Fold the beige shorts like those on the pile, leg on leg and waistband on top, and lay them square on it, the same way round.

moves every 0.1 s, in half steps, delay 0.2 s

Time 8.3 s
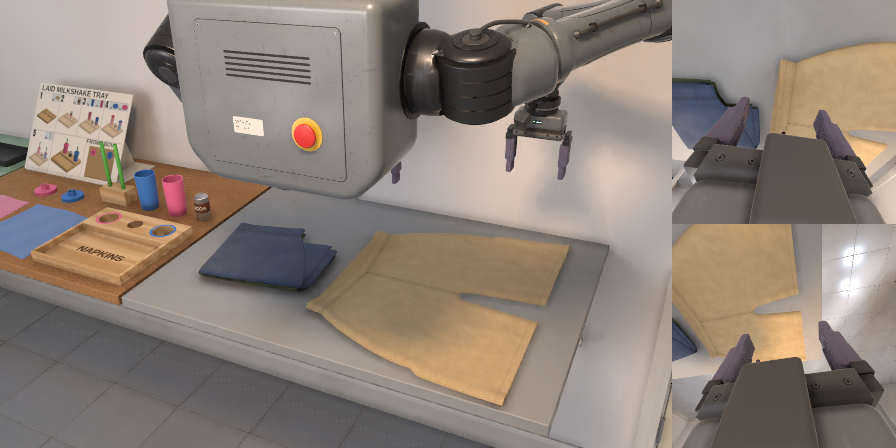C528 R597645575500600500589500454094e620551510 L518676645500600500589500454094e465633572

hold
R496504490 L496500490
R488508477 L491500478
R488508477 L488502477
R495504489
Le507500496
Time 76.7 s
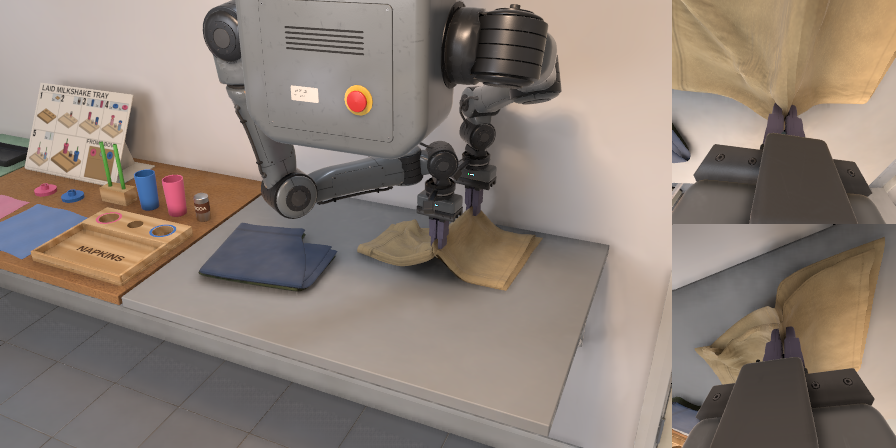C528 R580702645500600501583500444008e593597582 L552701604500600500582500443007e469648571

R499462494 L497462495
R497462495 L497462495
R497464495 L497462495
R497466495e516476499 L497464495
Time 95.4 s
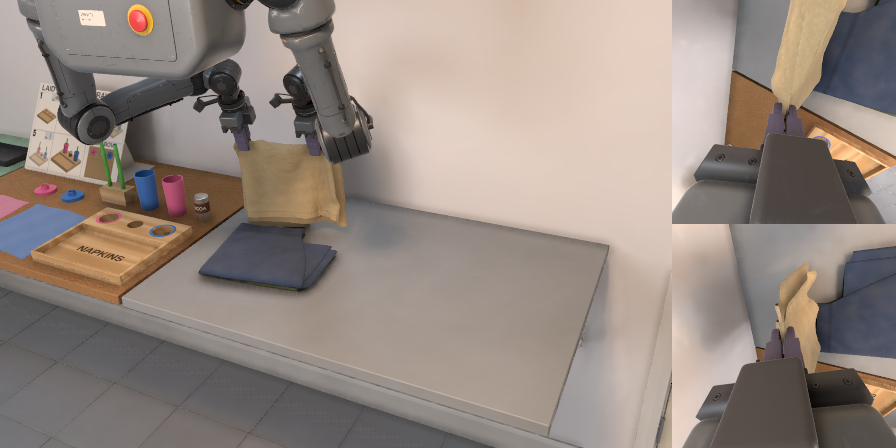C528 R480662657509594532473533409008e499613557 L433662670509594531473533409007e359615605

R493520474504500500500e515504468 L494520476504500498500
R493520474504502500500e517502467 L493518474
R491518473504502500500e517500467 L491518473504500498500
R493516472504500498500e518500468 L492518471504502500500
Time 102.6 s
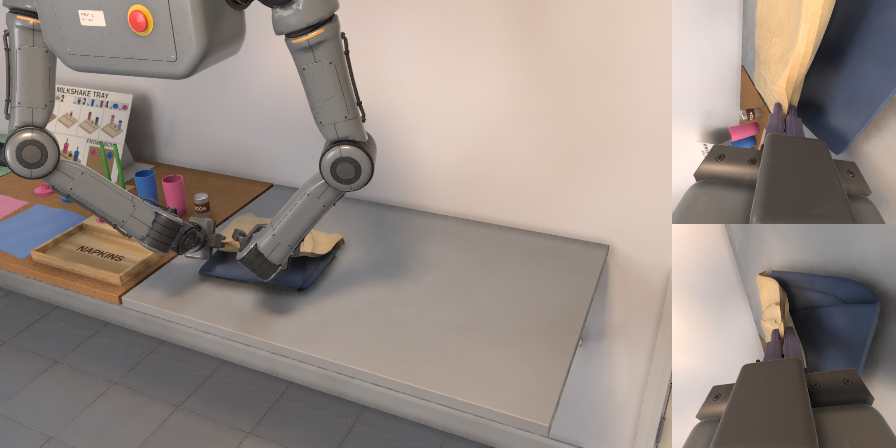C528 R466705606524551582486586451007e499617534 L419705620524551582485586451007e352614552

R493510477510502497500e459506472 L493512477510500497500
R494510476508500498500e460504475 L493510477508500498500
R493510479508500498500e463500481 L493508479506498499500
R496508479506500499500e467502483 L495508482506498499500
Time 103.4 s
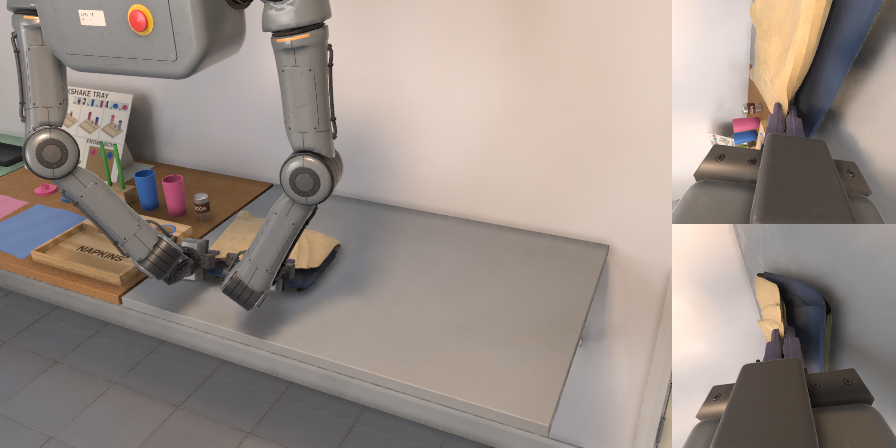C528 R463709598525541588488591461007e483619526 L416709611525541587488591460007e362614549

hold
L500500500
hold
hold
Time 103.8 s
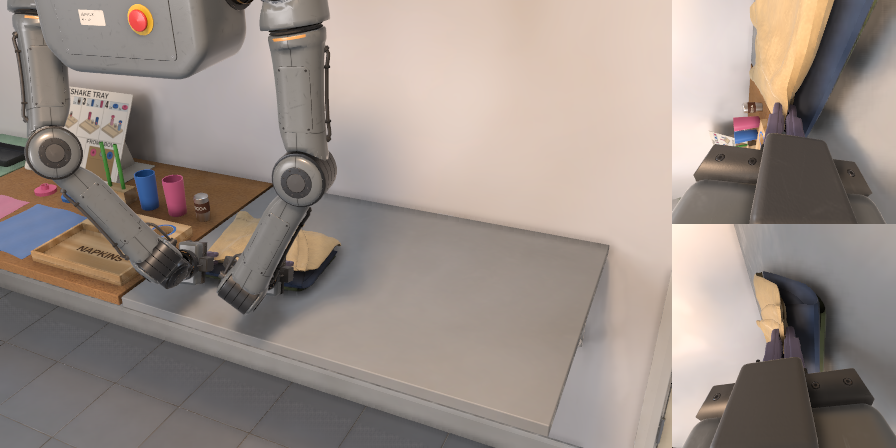C528 R463709597526541588489591461007e481619525 L416709611525541588489591461007e363613549

hold
R502500499
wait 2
R500500496 L499500498
R499500494 L500502496
R500500491e494500488 L498502492
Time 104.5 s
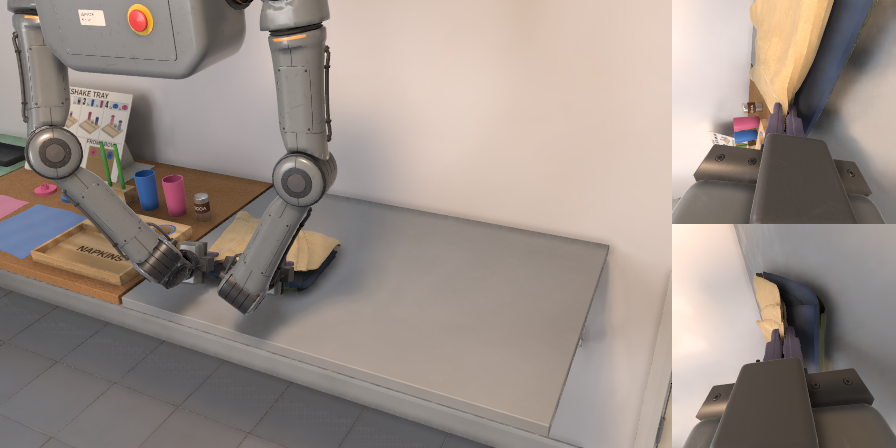C528 R463709597526541588489591461007e481619525 L416709611525541588488591461007e363613549

R499500489e493500486 L499500489
R498502488e495500489 L498500488
R499502489 L499500489
R500500491 L500502491
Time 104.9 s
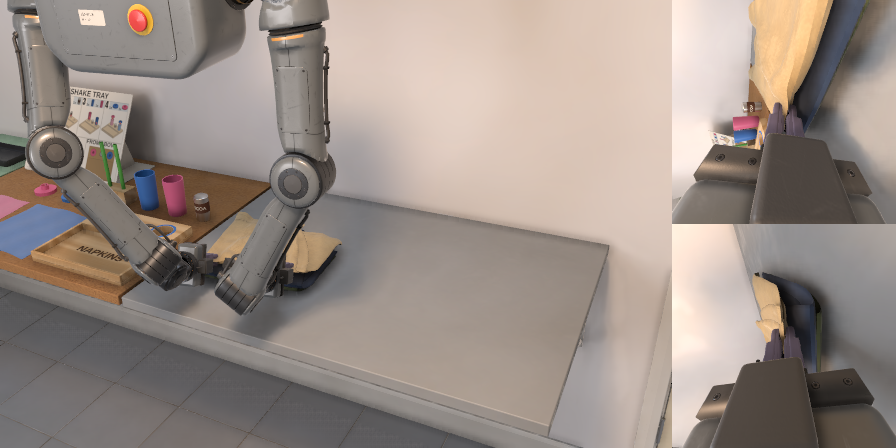C528 R463709595526541588489591461007e481619523 L415709609526541588488591461007e363613549

R501500493 L500502491
R501500493e493498490
Re492498488 L498500496
hold
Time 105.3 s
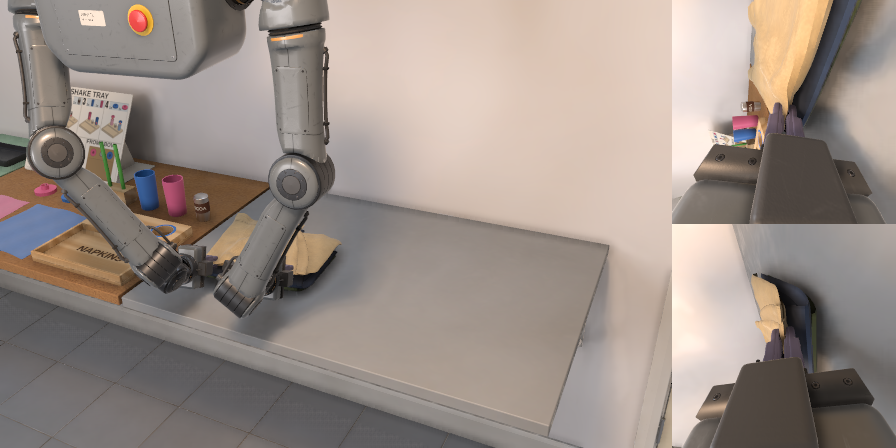C528 R463710593526541588489591461007e480619521 L416710607525541588489591461007e364613548

hold
hold
R500498500500500500509 L500498500500500500509
R500496500500500500515 L500496500500500500515
R501494502 L500494500
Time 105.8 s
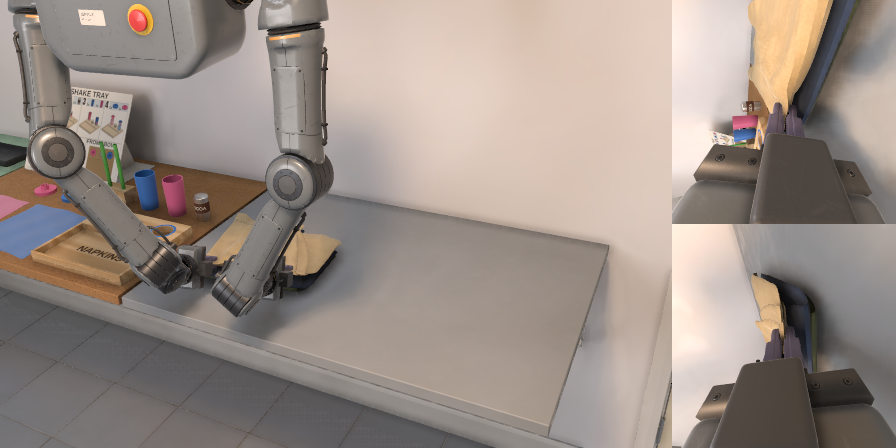C528 R462710593526541588489591461007e480618521 L415710607525541588489591461007e364613548

L498496501
R502496499 L501496502
hold
R498498496 L500498496
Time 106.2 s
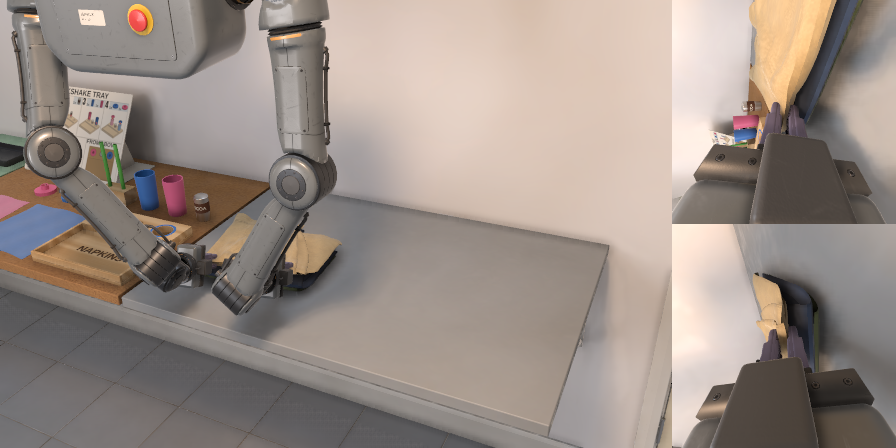C528 R463709593526541588489591461022e481618520 L415709607525541588488591461022e363613547

R496498493 L496498493
R496496488498500501500 L496496488498500501500
R497494486 L497494486
R496494484498500501500 L496492484497500499500
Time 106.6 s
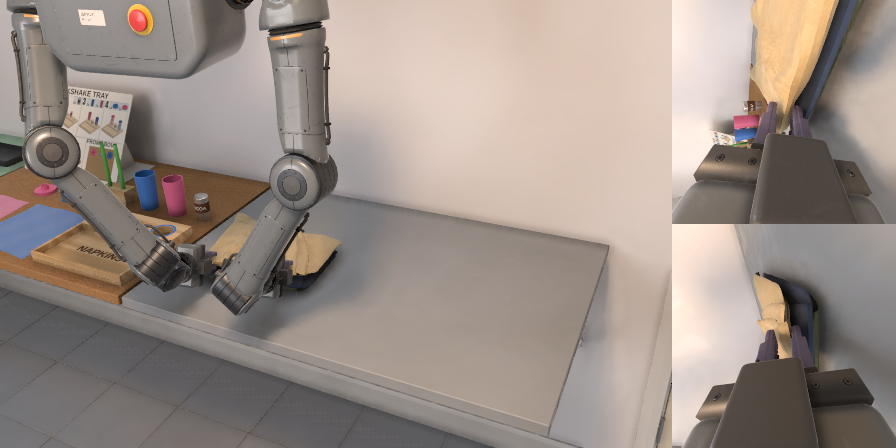C528 R462708592526541587489591460022e482618519 L415708606525541588488591461022e362612546

R493492481498500501500 L493494481
R493492479498500501500 L492492480498500501500
R494492476496500502500e506494472 L494492476496500502500
R492492475e506494468 L493492474496500502500
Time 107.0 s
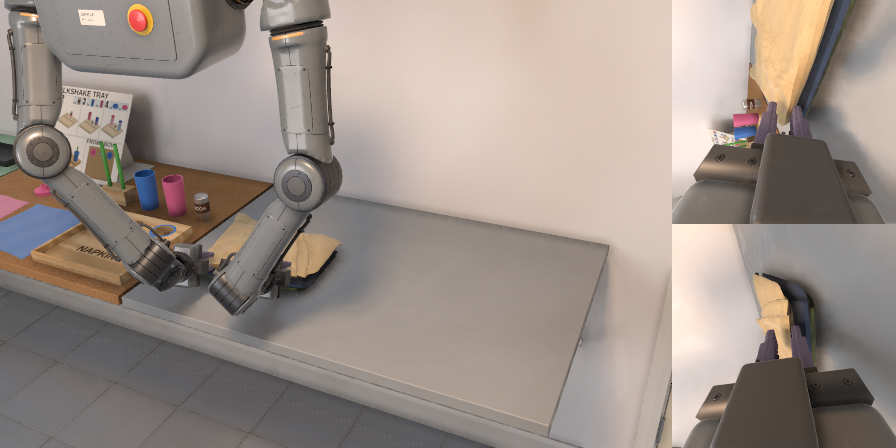C528 R461707589525543587488591459022e484618517 L414707603525542587488591459022e359611545

R493490477497500499503e505494475 L494490476498500501503
R493490479497500499500e504494478 L493490477498500501500
R493492479498500501500e504492478 L492492480496500502500
R494494480498500501500 L493494481
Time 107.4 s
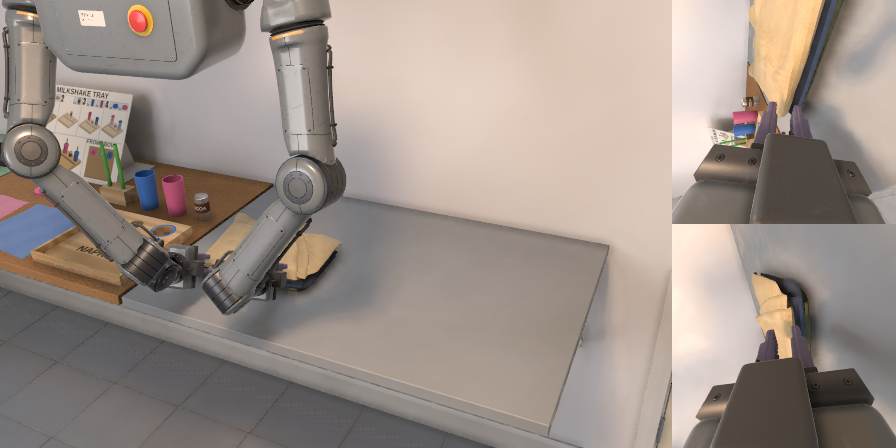C528 R460705583525545586488589457022e485616511 L413705597525545586487589457022e356610541

R497494486498500501500 L497494486
R497496490498500501500 L499496489499500498500
R498498492 L498498492
hold
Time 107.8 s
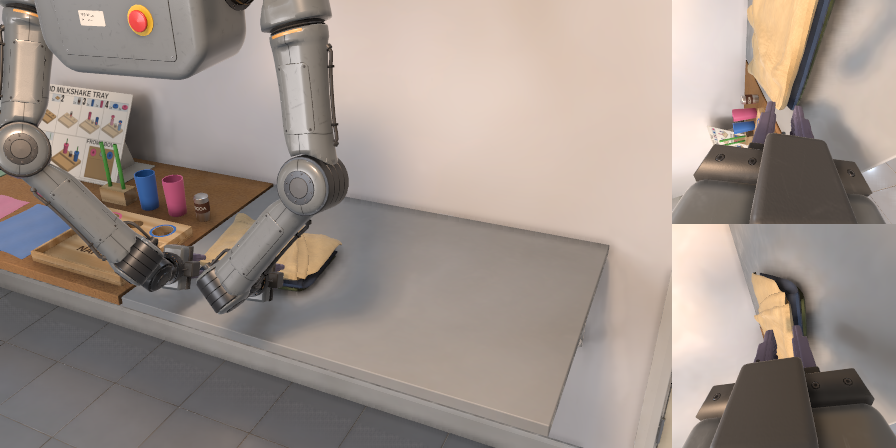C528 R459703579525546585487589456025e486615507 L411703593524546585487589456025e353608539

hold
hold
hold
R498494496498500501506 L500494496496500502506
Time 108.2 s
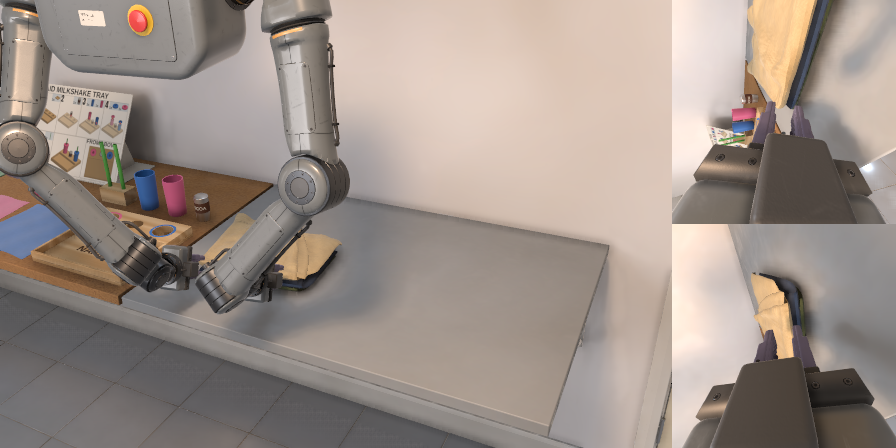C528 R458703578525547585487588455025e486615507 L411703592525547585487588455025e353608538

R497486495494500501518 L499486494495500503518
R497478490492500502500 L497478490492500502500
R496474488492500502533 L496474488492500502529
R496470484490500503500e529484474 L494470485490500503500
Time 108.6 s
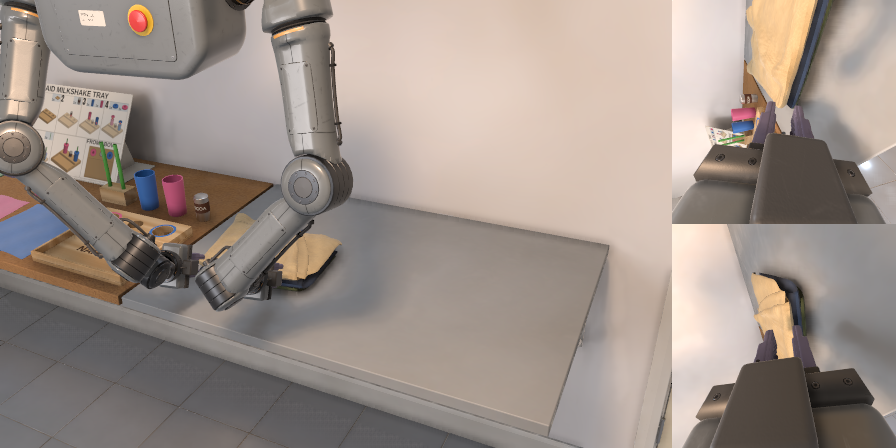C528 R458702578525549584486587453025e488614506 L411701592524549584486587453029e350607538

R495466482488500504523e528480467 L494464485488500504517
R495462482487500505500e527480470 L495462482487500505500
R494460485487500505518e525480469 L495462482487500505518
R496462484488500504500e520482469 L496462484488500504500
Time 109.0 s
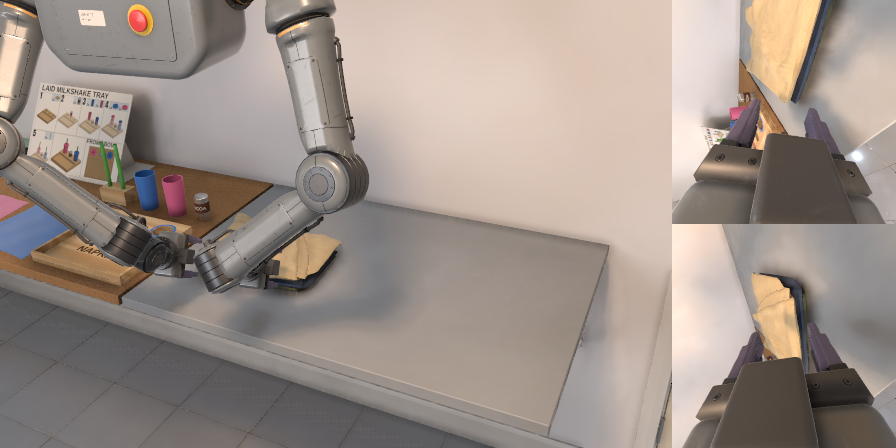C528 R457695574523556580484583446073e495611500 L410695589523556580484583446072e342603535

R495464482488500504506e514482470 L494462483488500504506
R494466485488500504500 L494466485488500504500
R495470487490500503500 L495470487490500503500
R499474489492500502500 L497476490492500502500
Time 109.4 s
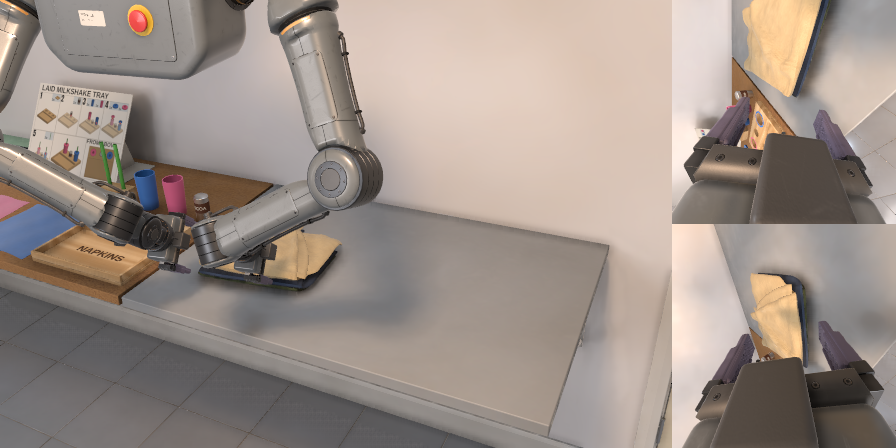C528 R456686571521564574482577438094e500607493 L409686585521564574482577438094e334598532

R497480490492500502500e499488480 L497480490494500501500
R497486495e493488479 L499486494496500500500
R498492496498500501500e494492483 L500490496496500502500
R500494500 L499494498498500501500
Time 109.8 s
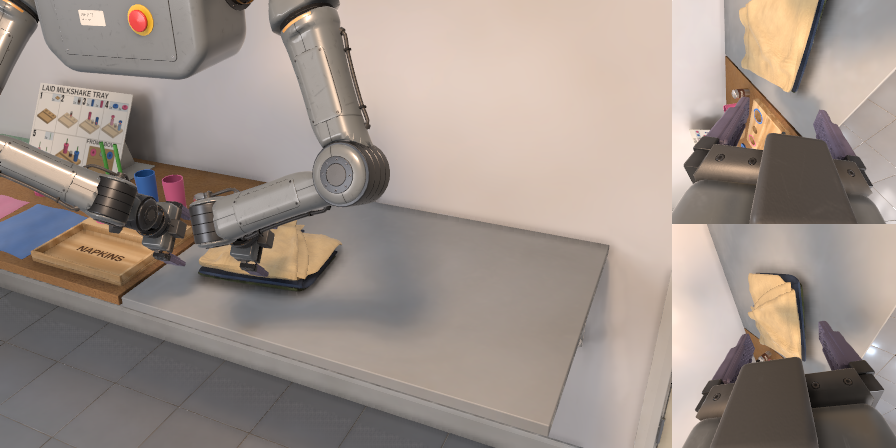C528 R455680568520570569480572433094e501604489 L408680582520570569480572433094e331594530

L500498500
R500500500
hold
hold
